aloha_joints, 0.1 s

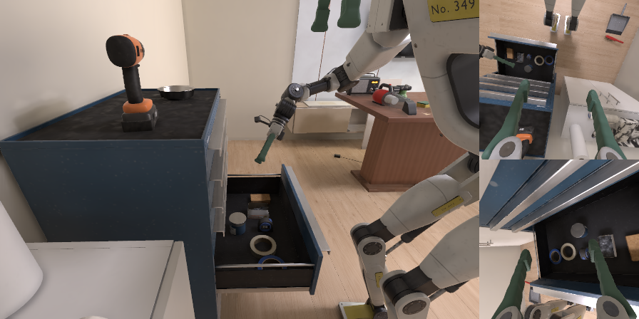R joints 25 54 -16 104 -43 -13 95, 507 -357 352, 47 46 -76, -1 -85 -52, 124. L joints 161 9 -91 105 -84 41 -172, 433 34 832, 0 0 -100, 0 100 0, 124. Torso joints 417. Camera 616 521 798, -2 -89 -45, -100 2 0
[2.818, 0.154, -1.594, 1.827, -1.460, 0.711, -3.006, 1.00, 0.445, 0.939, -0.288, 1.812, -0.747, -0.233, 1.664, 1.00, 0.417]

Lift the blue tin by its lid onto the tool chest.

[2.818, 0.154, -1.594, 1.827, -1.459, 0.712, -3.007, 1.00, 0.503, 0.832, -0.382, 1.718, -0.678, -0.369, 1.513, 1.00, 0.417]
